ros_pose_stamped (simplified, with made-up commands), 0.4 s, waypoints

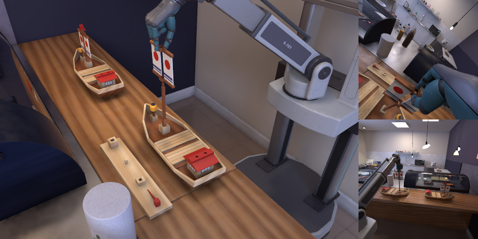R 664 -149 390, 0 0 -100, 100 -6 0, 0, tips 15 34 122, 15 65 123, 7 32 70, -7 29 64, -16 31 57. Base. Camera 1161 624 787, -47 -65 -60, -81 59 0
pose: {position: {x: 0.6638, y: -0.1486, z: 0.3904}, orientation: {x: -0.729, y: -0.685, z: 0.001, w: 0.001}}
gripper: {position: 0.0000}
thumb: {thumb_x: 0.0151, thumb_y: 0.0341, thumb_z: 0.1216}
index: {index_x: 0.0155, index_y: 0.0652, index_z: 0.1226}
middle: {middle_x: 0.0069, middle_y: 0.0322, middle_z: 0.0702}
ring: {ring_x: -0.0074, ring_y: 0.0290, ring_z: 0.0645}
little: {little_x: -0.0165, little_y: 0.0308, little_z: 0.0566}
base: {forward: 0.0000, left: 0.0000, turn_left: 0.000}

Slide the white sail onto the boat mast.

pose: {position: {x: 0.6627, y: -0.1488, z: 0.3897}, orientation: {x: -0.729, y: -0.684, z: 0.002, w: 0.001}}
thumb: {thumb_x: 0.0164, thumb_y: 0.0443, thumb_z: 0.1183}
index: {index_x: 0.0168, index_y: 0.0550, index_z: 0.1207}
middle: {middle_x: 0.0068, middle_y: 0.0322, middle_z: 0.0699}
ring: {ring_x: -0.0078, ring_y: 0.0284, ring_z: 0.0636}
little: {little_x: -0.0164, little_y: 0.0309, little_z: 0.0577}
base: {forward: 0.0002, left: -0.0001, turn_left: 0.000}
